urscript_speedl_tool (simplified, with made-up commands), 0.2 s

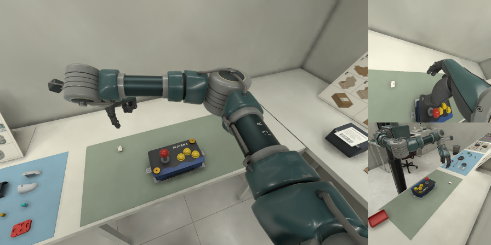R -215 385 401, -1 100 0, 18 0 98, 62, tips 15 7 124, 24 82 126, 6 86 125, -10 40 66, -22 39 60. Base. Head -20 46. Camera 609, 0 72 70, 100 0 0

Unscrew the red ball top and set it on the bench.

speedl(in_tool([-0.144, -0.021, -0.001, 0.03, 0.01, 1.92]), a=5)
rq_move(138)
set_thumb([0.000, 0.026, 0.000])
set_index([0.002, -0.006, 0.000])
set_middle([0.005, -0.029, 0.000])
set_ring([0.000, 0.000, 0.000])
set_little([0.000, 0.000, 0.000])
set_base([0.000, 0.000, 0.00])
set_head([0.00, 0.00])
